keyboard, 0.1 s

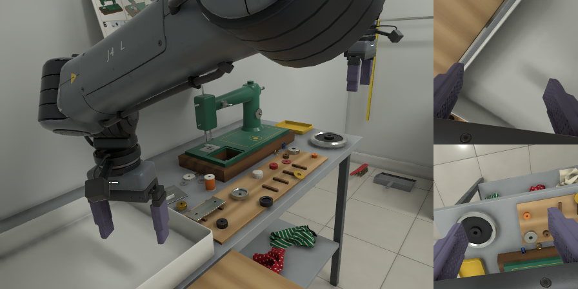R 407 193 905, 0 100 0, -68 0 -74, 94. L -165 316 432, 0 100 1, -98 0 22, 94. Base. Camera 449, -3 36 93, 100 7 0

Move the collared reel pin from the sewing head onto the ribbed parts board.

B 5 -5 0.0
